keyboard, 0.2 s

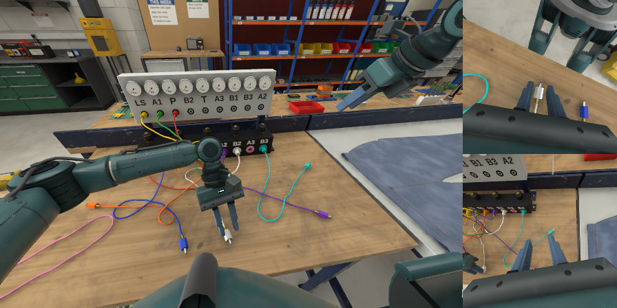R 305 155 394, -20 85 49, 92 -1 39, 32. L -7 401 190, 23 81 -54, -93 1 -38, 26. Base. Camera 456, 0 63 77, 100 0 0

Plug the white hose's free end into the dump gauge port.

L> f1
